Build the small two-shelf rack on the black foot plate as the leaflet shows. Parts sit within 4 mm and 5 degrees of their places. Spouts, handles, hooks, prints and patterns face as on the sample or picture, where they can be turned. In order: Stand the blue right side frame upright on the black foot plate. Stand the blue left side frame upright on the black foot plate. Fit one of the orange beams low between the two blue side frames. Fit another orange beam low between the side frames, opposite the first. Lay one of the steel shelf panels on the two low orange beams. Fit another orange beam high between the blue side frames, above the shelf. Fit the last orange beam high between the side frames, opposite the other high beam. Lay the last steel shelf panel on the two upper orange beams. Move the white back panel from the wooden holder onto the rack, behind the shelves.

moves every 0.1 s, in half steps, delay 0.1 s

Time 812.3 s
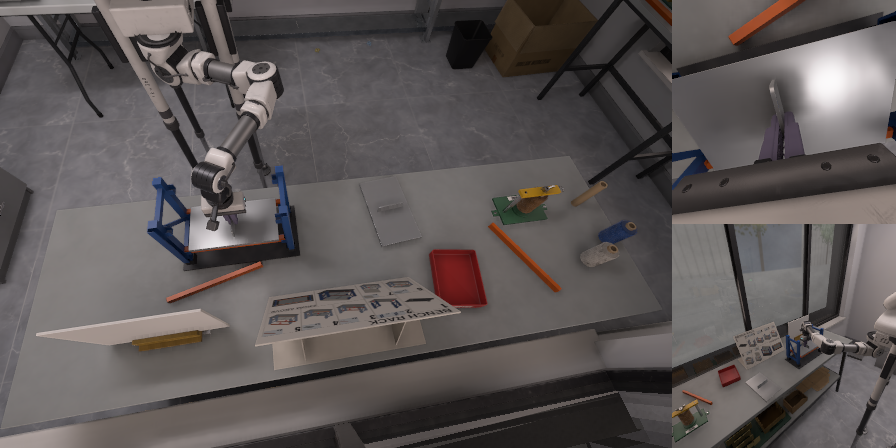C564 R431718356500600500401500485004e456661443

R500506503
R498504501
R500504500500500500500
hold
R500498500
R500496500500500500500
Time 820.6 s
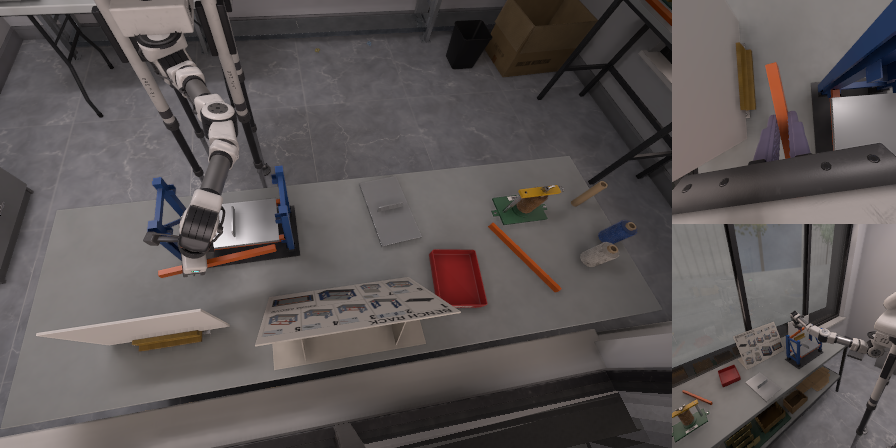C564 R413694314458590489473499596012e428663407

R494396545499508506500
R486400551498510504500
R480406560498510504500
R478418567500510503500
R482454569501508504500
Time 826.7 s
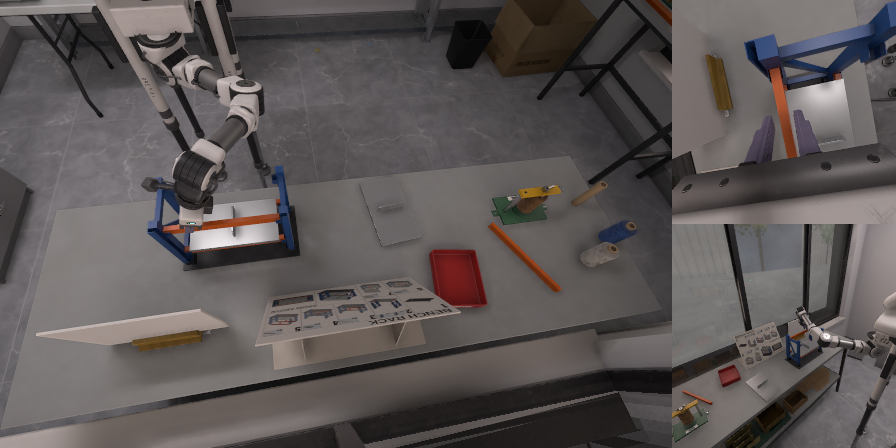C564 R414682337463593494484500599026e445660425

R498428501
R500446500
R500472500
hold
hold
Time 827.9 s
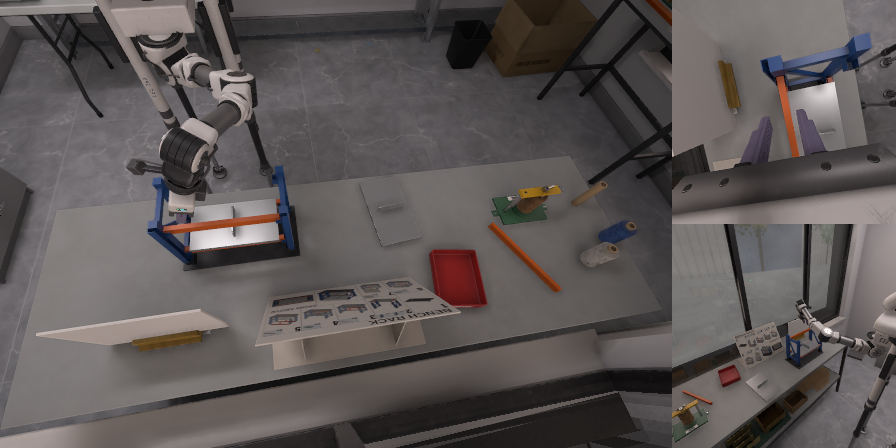C564 R416669337463593494484500599033e443652422

B505516500
B506518500
B507520500
B507523500
B508525500
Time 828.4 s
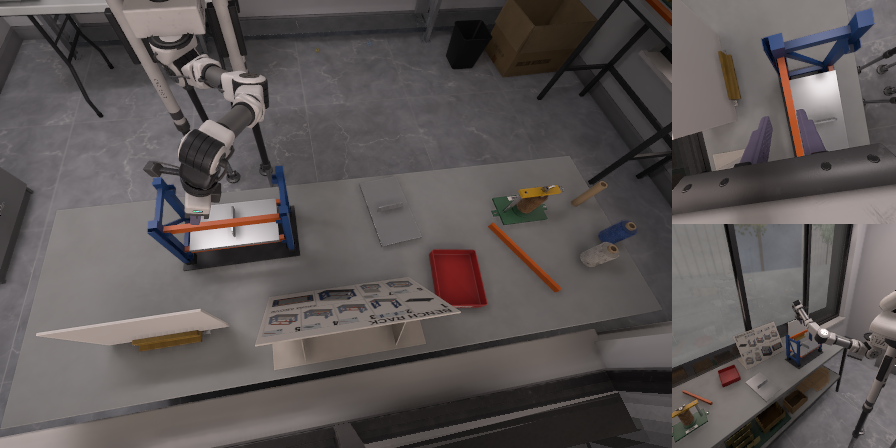C564 R424669336463593494484500599033e451652421

B509527500
B510529500
B510532500
B511534500
B511536501
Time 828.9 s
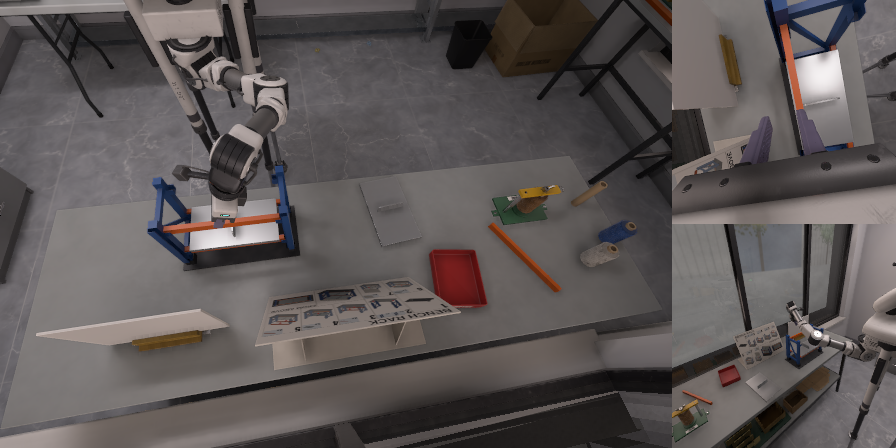C564 R441669334463593494484500599033e469652419

B512537501
B512539500
B513541500
B514542500
B514544500
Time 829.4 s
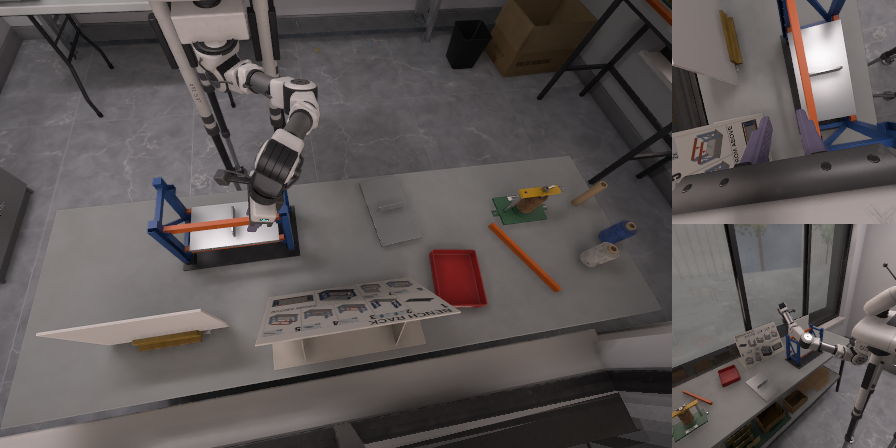C564 R462669332463593494483500599033e490652417

B515545500
B515546500
B515546500
B515547500
B515548500
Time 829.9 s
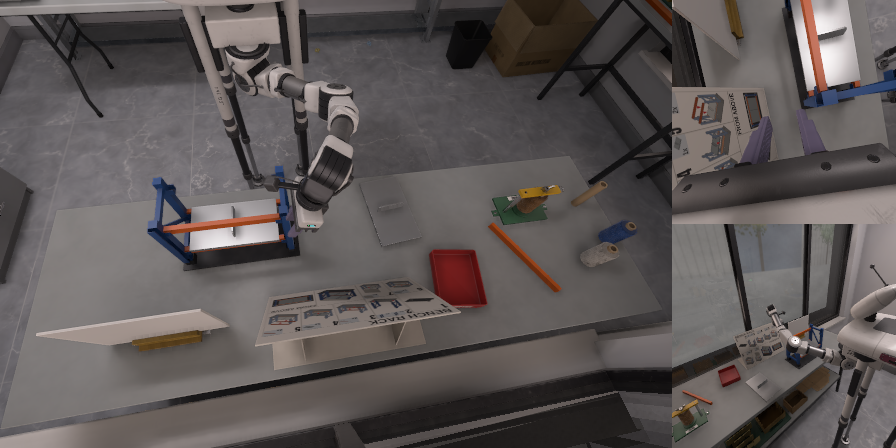C564 R483669329463593494483500599033e509652415

B516549501
B516550501
B516550500
B516550500
B516549500
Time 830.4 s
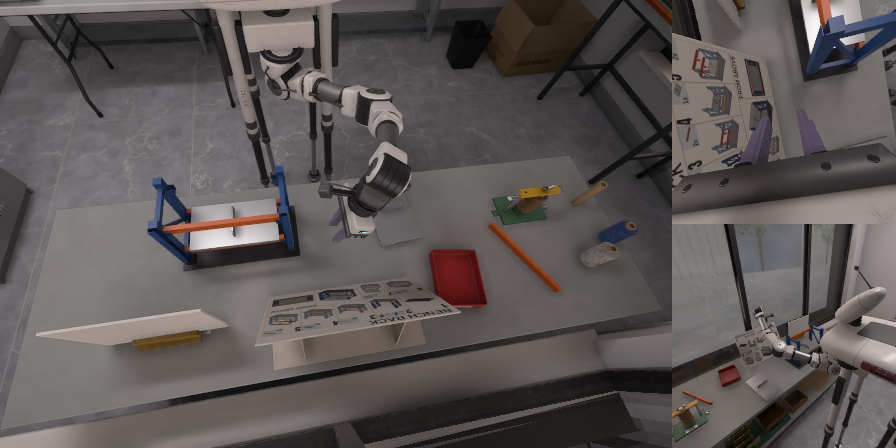C564 R510669326463593494483500599033e536652412

B516549500
B516549500
B515549500
B515548500
B515547500
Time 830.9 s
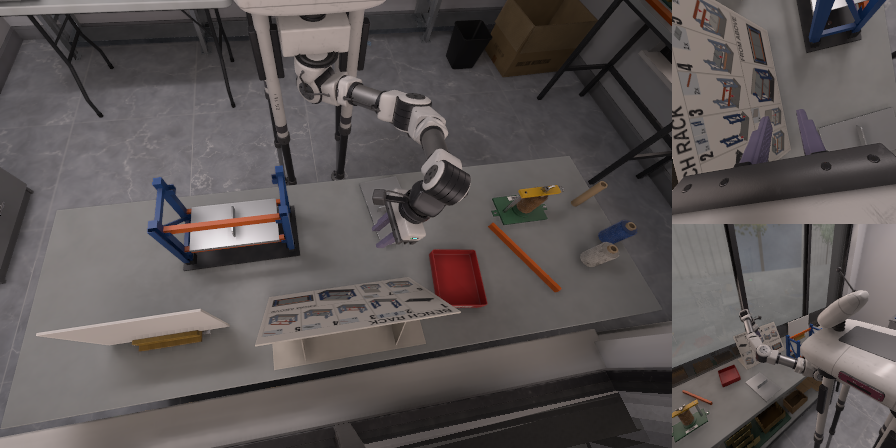C564 R538669323463593494483500599033e567652409

B515546501
B515545501
B514544500
B514543500
B513542500
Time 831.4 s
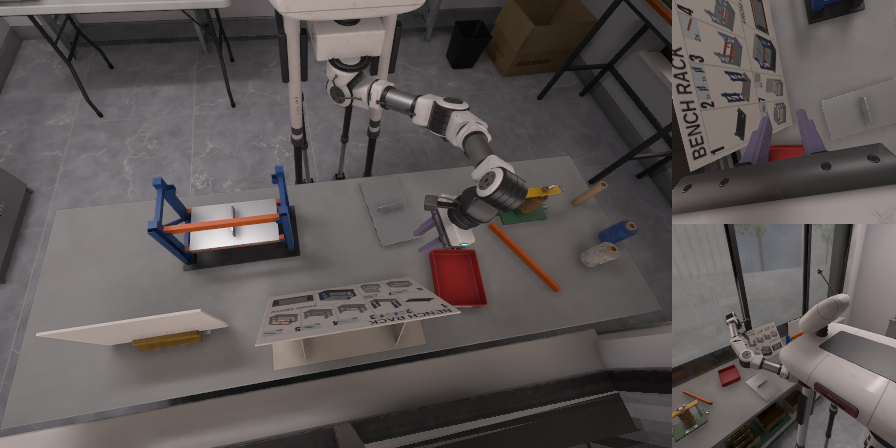C564 R560669321463593494483500599033e586652406

B513540500
B512538500
B512536500
B511534500
B511533500
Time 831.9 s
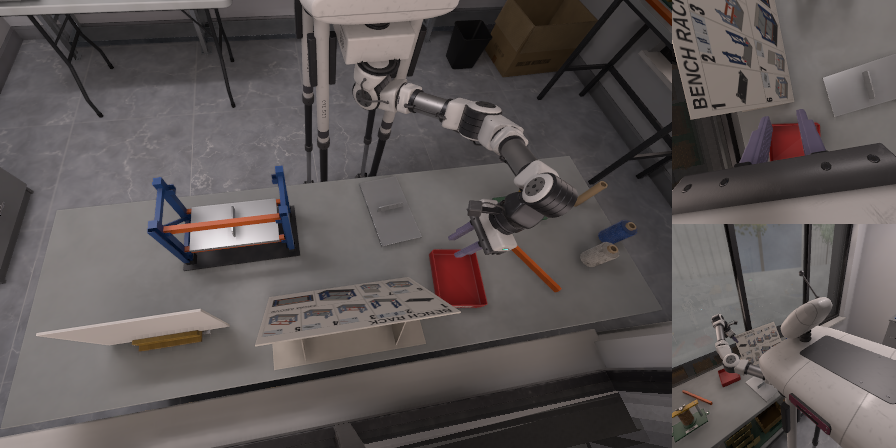C564 R583669318463593494483500599033e611652404

B510531500
B509529500
B508526500
B508524500
B507521500
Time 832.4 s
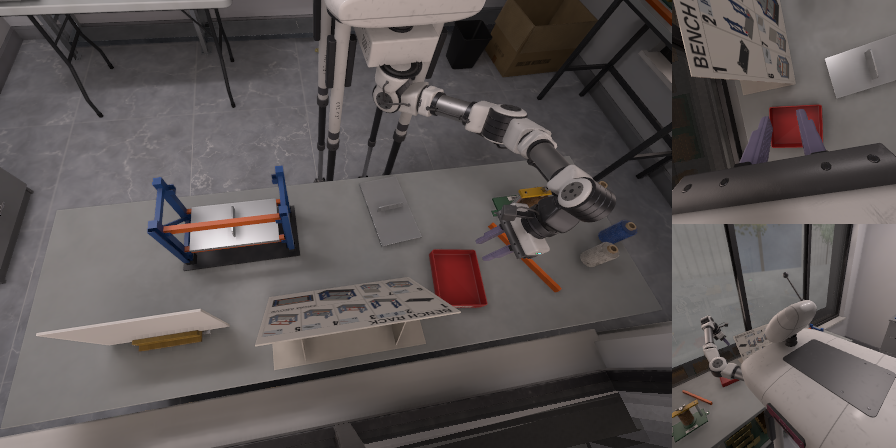C564 R598669317463593494483500599033e626652402

B506519501
B505516501
B505514500
B504511500
B503509500
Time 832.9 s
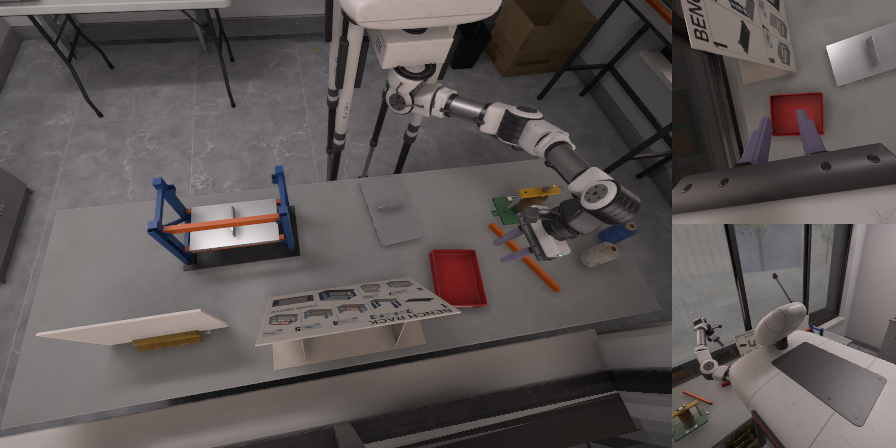C564 R607669316463593494483500599033e633652401

B502506500
B501504500
hold
hold
hold
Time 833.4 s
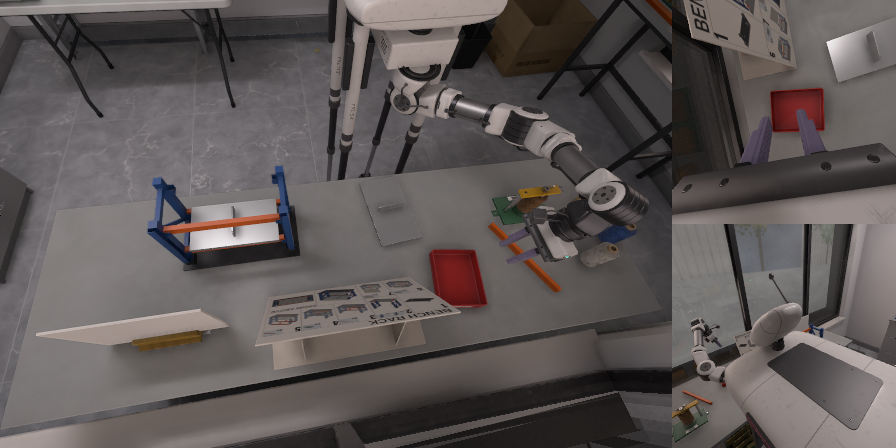C564 R610669315463593494483500599033e636652401

R512514513499510498500
R529536528499520496500e524502529
R546560545499528496500e537512542
R555570553501534494500e538508551
R559578558501538494500e538520551
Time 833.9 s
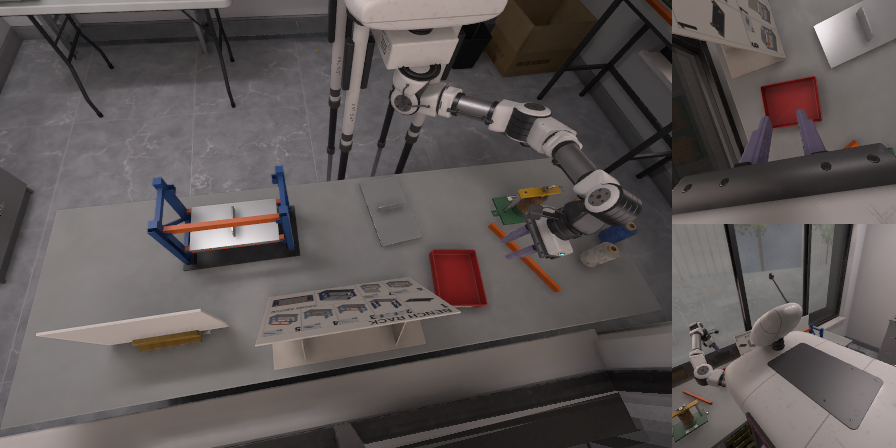C564 R618679323465594500501501600033e642654408

R559578558501540494500e534514552
R560580560500540497500e532516549
R560580560500540497500e528518547
R559580558500540497500e524514545
R559578558502540499500e521518542
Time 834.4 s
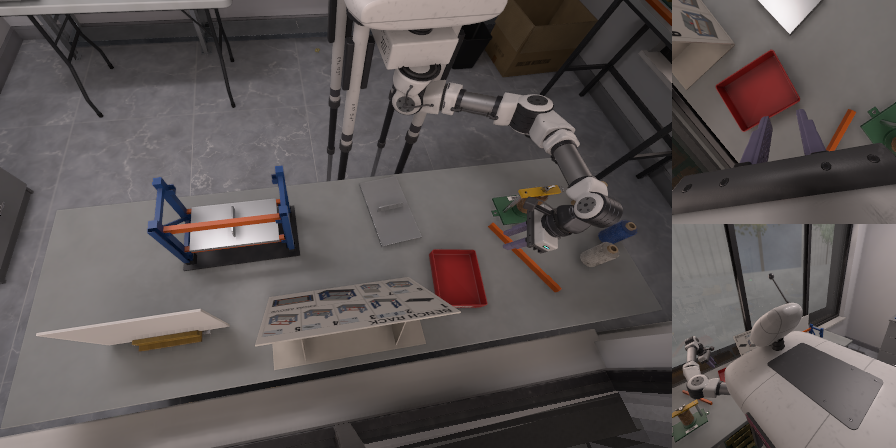C564 R633699338470595511535500594033e650658421

R560576560503540500500e520524537
R559580561503540500500e518524534
R559580558503540500500e514512532
R559578558504540502500e512516529
R559576558504538502500
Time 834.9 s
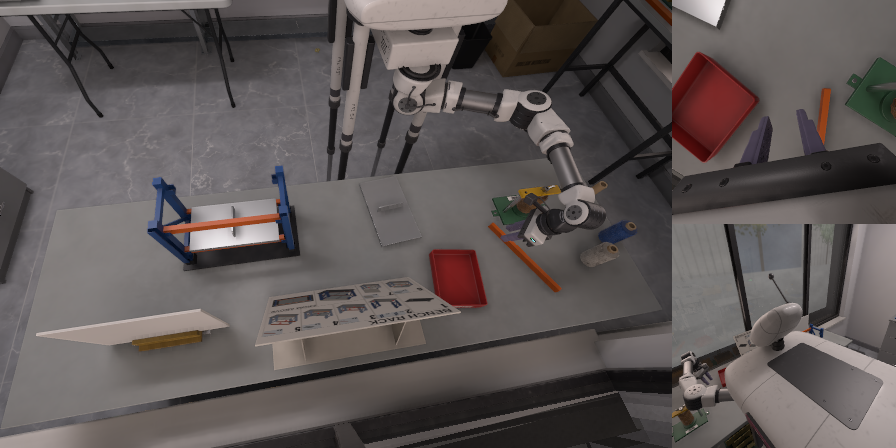C564 R647717351474594522563499578033e654662428

R555574556504536505500
R546560545502530503500
R531542532502522503500
R518522517501512502500
hold
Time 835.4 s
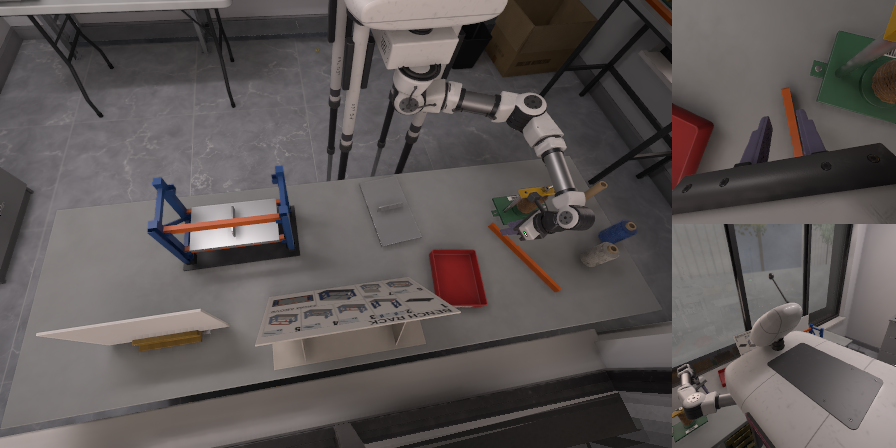C564 R658733363477593530581500559033e657670434

hold
hold
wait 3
R499498498
hold
hold
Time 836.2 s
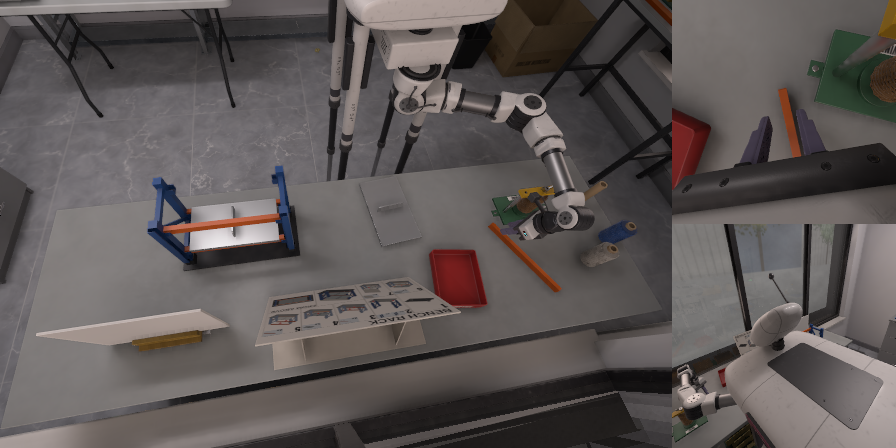C564 R658732363478593530581500559033e657670434

hold
R513516488
R523532478500498497500
R523544478
R516542485
R510540493
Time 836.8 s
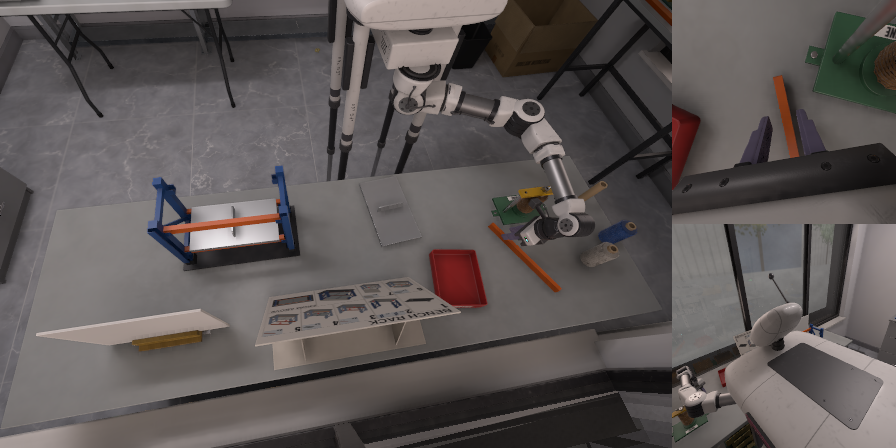C564 R662739359478593531581499559033e655674428

R503534498
R500522500
hold
hold
R500500500500500500467
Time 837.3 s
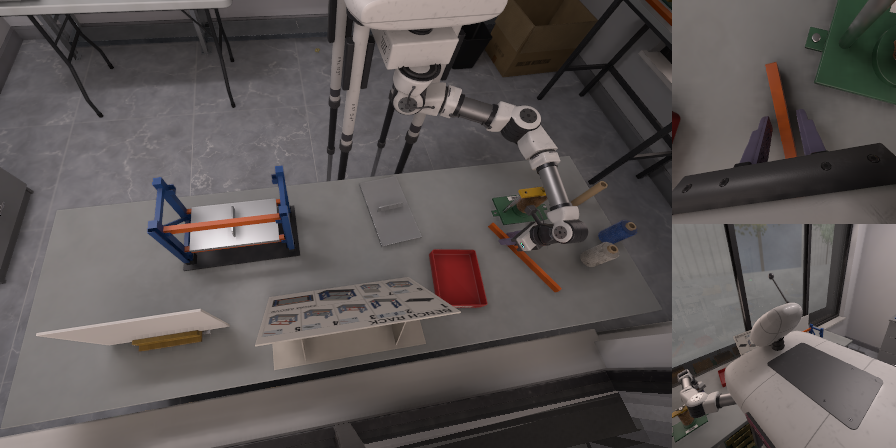C564 R663745358478593530581499559033e655676428

hold
hold
hold
hold
hold
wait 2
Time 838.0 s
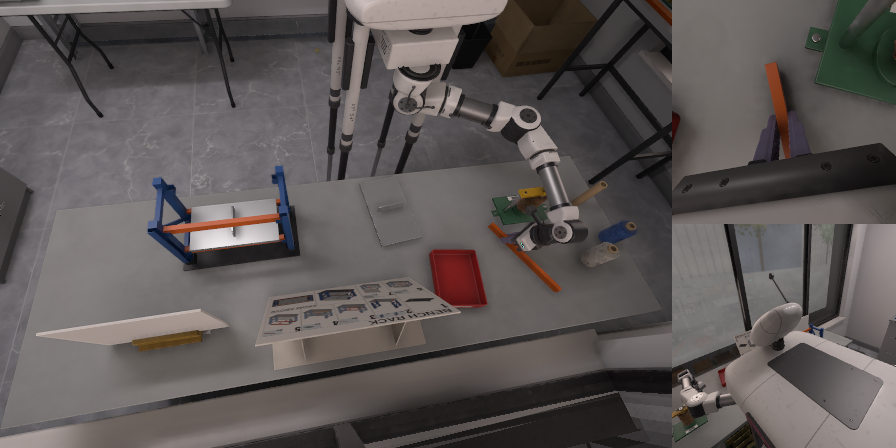C564 R663745358478593530581499559012e655676428

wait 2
R490480500500498500500
R473460500500496500500
R441446502497492500500
R411446502497490500500
R396448501497488500500
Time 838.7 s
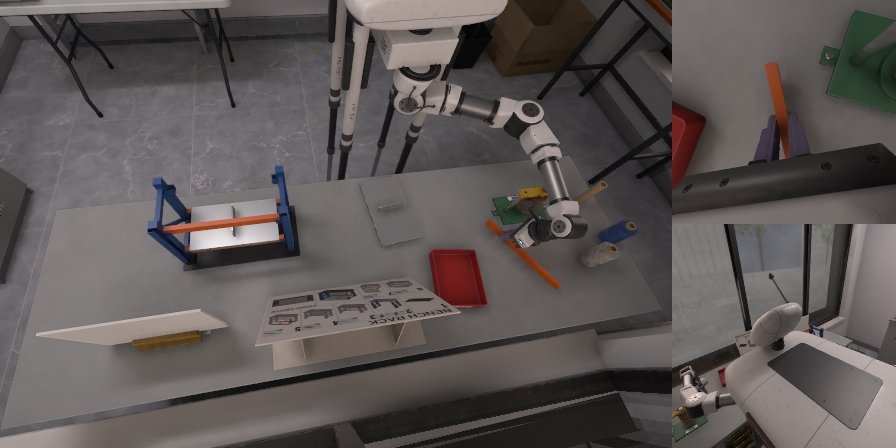C564 R655737359477593529578500562012e656673430

R391450502498486501500
R391450502498486501500
R391448502498486501500
R390448500498486501500e496466501
R390446500498486501500
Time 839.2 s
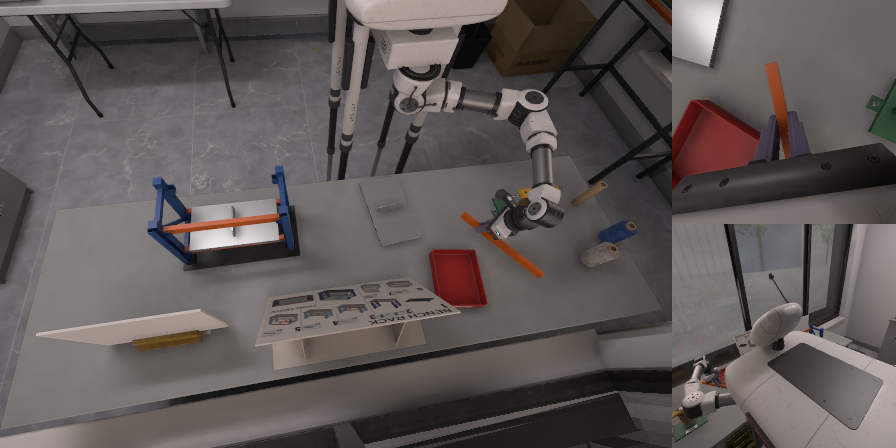C564 R628725360475593525570500571012e656667434

R391448502498486501500
R391448502498486501500
R391448502498486501500
R390448500498486501500
R390448500498486501500e481460472
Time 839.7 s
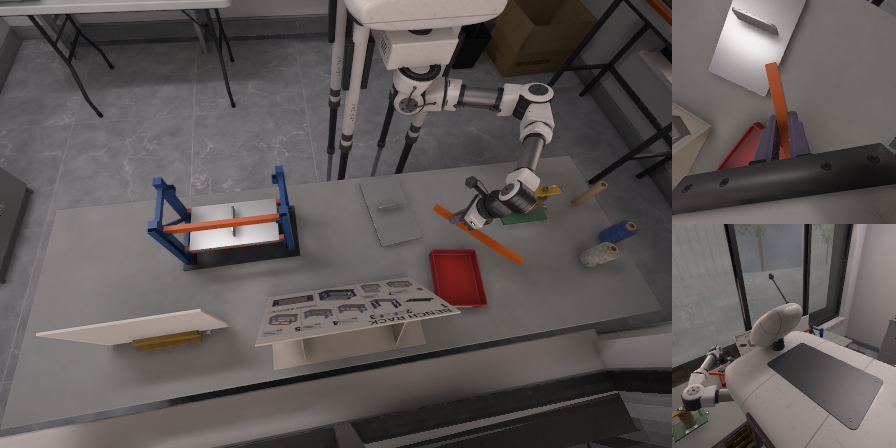C564 R598710361471593521560501580012e654657430

R391448502498486501500e479458468
R391448502498486501500e475456466
R391450502498486501500
R391450502498488501500
R391450502498488501500e472486449
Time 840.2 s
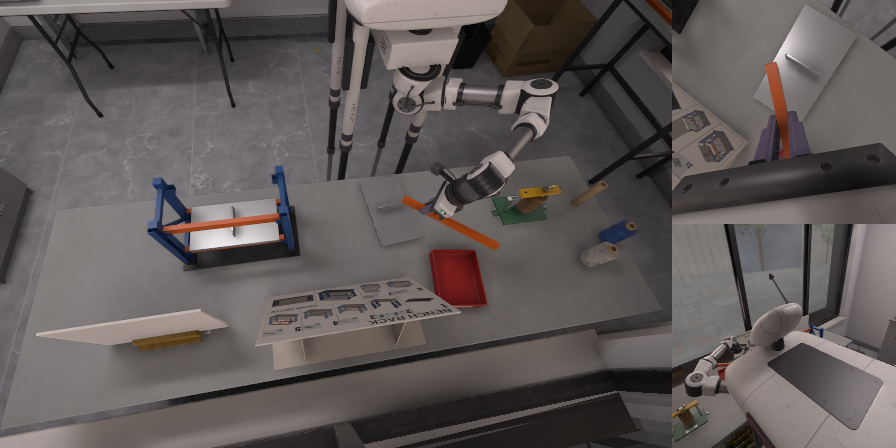C564 R573699362469593517551502586012e648648424

R391450502500486503500e468492444
R391454502500486503500e463496438
R390454503500486503500e457492437
R390454503498488501500e453498430
R390454503500488503500e445496431
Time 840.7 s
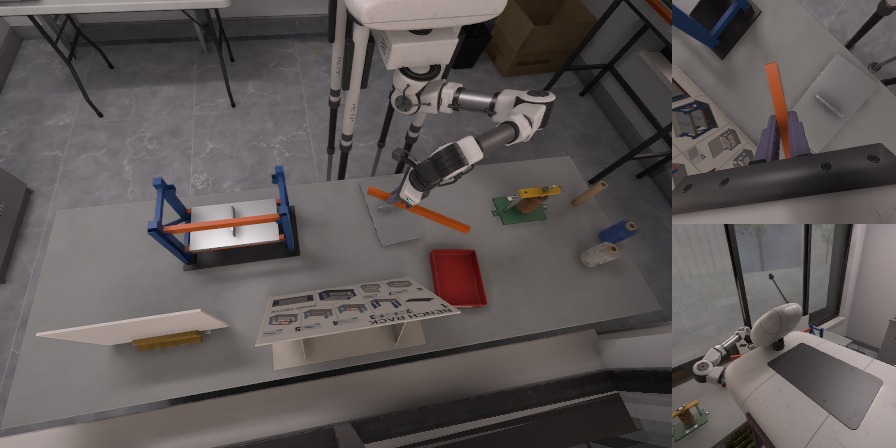C564 R542686363465593512539503592012e637645406

R390456503500486503500e440498430
R390458503500486503500e432494433
R390460503500486503500e425494434
R387460503500486503500e418496434
R387462503500486503500e411504435
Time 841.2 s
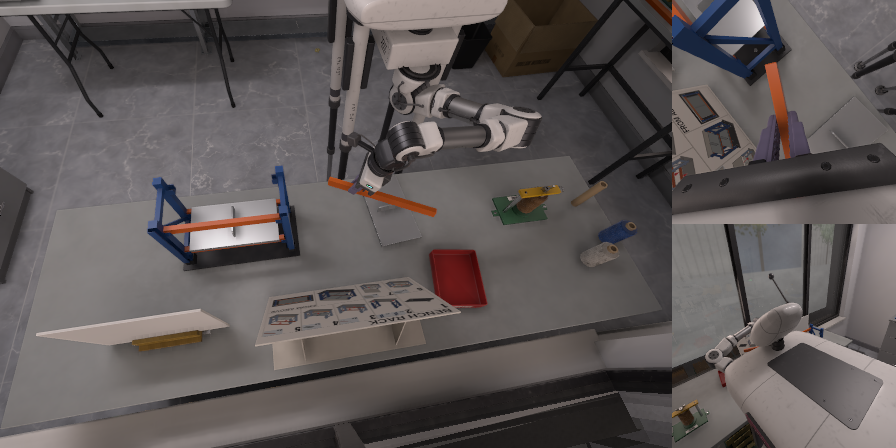C564 R517677364462592508529503596012e623644392

R387464503500488503500e407500443
R387466503500488503500e403502448
R387468503500486503500e400490460
R385470504500486503500e396492465
R385472504500486503500e393494471
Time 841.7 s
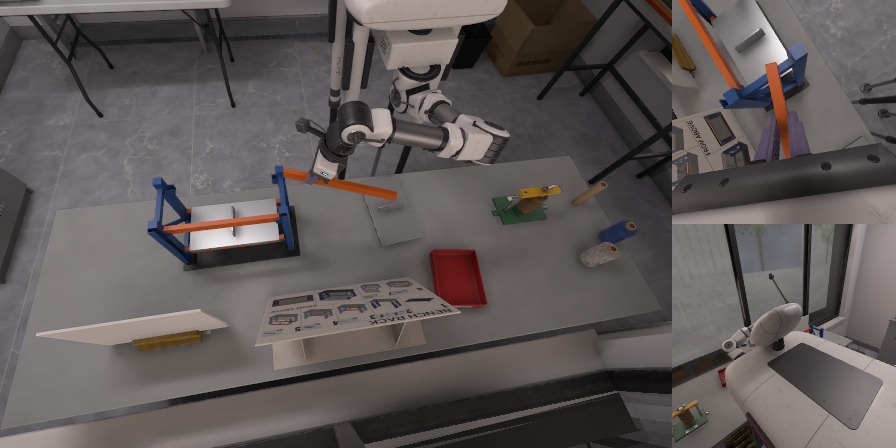C564 R488668365460591504517503598012e599644378

R385474504501488504500e390494477
R384478502501486504500e388504481
R384480502501486504500e388500491
R384484502500486503500e390492503
R384486502500488503500e391488512
